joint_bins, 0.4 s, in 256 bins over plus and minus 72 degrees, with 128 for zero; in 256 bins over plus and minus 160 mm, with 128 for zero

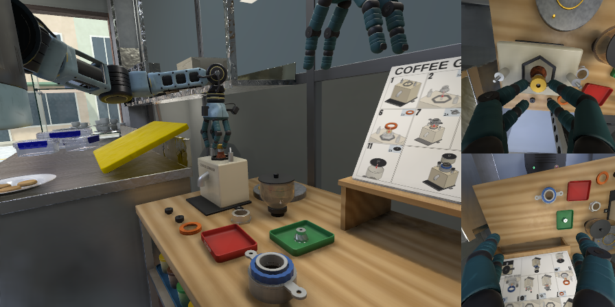R joints 98 12 -74 57 -93 109 136, 564 -78 389, 0 0 -100, 0 100 0, 112, tips 19 -66 131, 19 66 131, -19 66 131, -19 -66 131. L joints 62 58 -56 73 -105 99 -66, 512 429 203, -8 -2 -100, 24 -97 0, 29, tips 19 23 131, 19 -22 131, -19 -23 131, -19 23 131. Torso joints 738. Base. Camera 256 -387 324, 35 92 -18, 93 -36 -6

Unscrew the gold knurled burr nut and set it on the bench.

128 128 128 128 128 128 128 255 128 128 128 128 128 128 128 128 128 128 128 128 132 129 121 127 125 125 41 66 128 128 128 128 128 128 128 128 128 128 128 128 128 128 128 128
